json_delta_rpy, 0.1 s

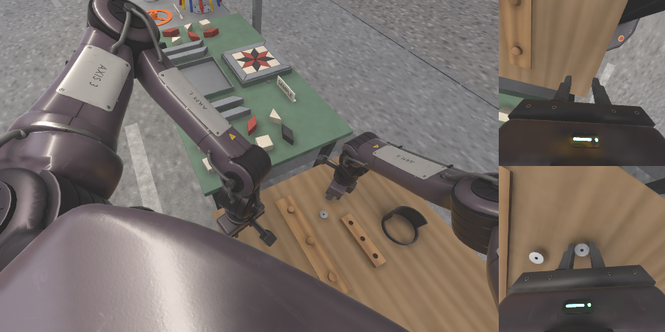R 555 -73 15, 0 1 -100, 99 -11 0, 27. L 262 133 139, 0 0 -100, -91 41 0, 40. Base. Camera 118 33 744, 47 25 -85, 47 -88 0

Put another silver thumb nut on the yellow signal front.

{"right": {"rotation": {"roll": -0.1, "pitch": 0.1, "yaw": 0.0}, "grip": 0.17}}
